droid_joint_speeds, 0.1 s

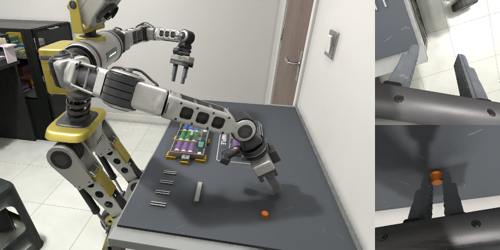R joints 97 44 -121 58 -75 39 8, 659 -386 37, 53 4 -85, -6 100 0, 14. L joints 85 82 -83 118 -72 92 -88, 320 310 96, -18 -25 -95, -82 57 0, 49. Torso joints 383. Base. Camera 460 -992 516, -6 89 -45, 100 8 1

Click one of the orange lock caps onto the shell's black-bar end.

[0.40, 0.18, -0.02, 0.54, -0.14, 0.22, 0.08, 1.00, 0.00, 0.00, 0.00, 0.00, 0.00, 0.00, 0.00, 0.55, 0.000, 0.000, 0.000, 0.00]
